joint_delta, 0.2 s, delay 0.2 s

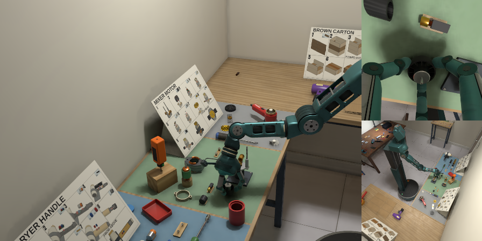R joints -8 36 53 34 -68 118, 597 134 30, 0 0 -100, -45 -89 0, 42, tips 0 -29 152, 25 15 152, -25 15 152. Torso joints 702. Base. Camera 427 1411 1134, 22 -83 -52, -97 -21 -8

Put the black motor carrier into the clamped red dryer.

R500493586485434546485t500512495i482490492m516491493 B500500500
